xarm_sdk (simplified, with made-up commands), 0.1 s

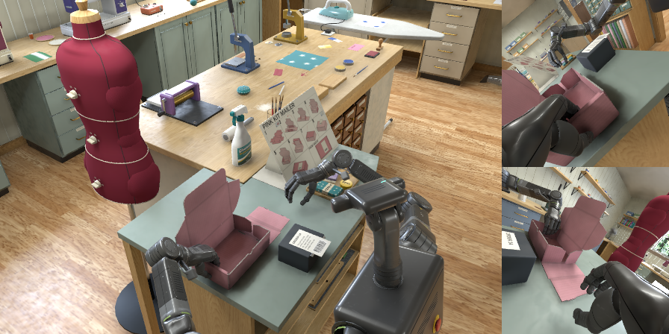R 517 -329 908, 15 41 -90, 66 63 40, 34, tips 15 22 124, 21 72 126, 4 71 125, -13 72 122, -27 75 109. L 569 92 871, -6 -16 -99, 18 97 -17, 3, tips 16 -40 123, 18 -59 125, 3 -57 124, -12 -54 120, -27 -54 109. Base. Camera -92 731 1920, 50 -65 -58, -80 -60 -2
right.set_servo_cartesian([517.1, -329.3, 907.8, 155.9, -10.1, 138.1])
right.set_gripper_position(300)
right.move_thumb(15.1, 22.5, 124.0)
right.move_index(21.2, 71.5, 125.6)
right.move_middle(4.4, 71.2, 125.0)
right.move_ring(-12.6, 72.2, 121.9)
right.move_little(-27.2, 74.7, 109.1)
left.set_servo_cartesian([569.1, 91.6, 871.2, -170.3, -1.9, 168.9])
left.set_gripper_position(24)
left.move_thumb(15.6, -40.4, 123.1)
left.move_index(18.4, -59.2, 125.1)
left.move_middle(3.5, -56.9, 123.7)
left.move_ring(-12.3, -54.2, 120.1)
left.move_little(-27.3, -54.2, 108.9)
base.move(0.0, 0.0, 0.0)

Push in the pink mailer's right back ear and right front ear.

right.set_servo_cartesian([517.4, -329.1, 907.3, 155.9, -10.1, 138.1])
right.set_gripper_position(298)
right.move_thumb(15.3, 22.2, 123.9)
right.move_index(21.1, 71.3, 125.2)
right.move_middle(4.4, 70.6, 125.1)
right.move_little(-27.2, 74.5, 109.1)
left.set_servo_cartesian([569.0, 98.0, 868.2, -159.8, 0.4, 168.8])
left.set_gripper_position(0)
left.move_thumb(16.7, -70.8, 107.3)
left.move_index(19.6, -37.4, 115.5)
left.move_middle(4.2, -47.7, 118.9)
left.move_ring(-11.8, -50.7, 118.5)
left.move_little(-27.2, -54.1, 108.8)
base.move(0.0, 0.1, 0.0)
